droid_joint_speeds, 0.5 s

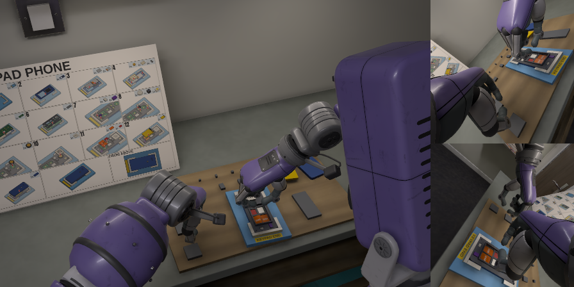R joints 143 33 -90 116 95 -56 5, 463 42 59, 12 -3 -99, 21 98 0, 2, tips 18 34 106, 19 59 108, 6 44 74, -10 40 66. L joints 144 73 -92 131 86 -64 28, 466 183 44, 0 0 -100, -83 55 0, 6, tips 17 -32 107, 18 -62 108, 6 -44 74, -10 -40 66. Torso joints 237. Base. Camera -103 397 761, 71 -32 -63, -41 -91 0

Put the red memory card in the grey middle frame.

[-0.05, 0.00, 0.06, -0.09, 0.20, -0.05, -0.10, 0.97, 0.000, 0.000, 0.000, 0.000, 0.000, 0.000, 0.000, 0.000, 0.000, 0.000, 0.000, 0.000, 0.00, 0.00, 0.00, 0.00, 0.00, 0.00, 0.00, 0.94, 0.000, 0.000, 0.000, 0.000, 0.000, 0.000, 0.000, 0.000, 0.000, 0.000, 0.000, 0.000, 0.000, 0.000, 0.000, 0.000]
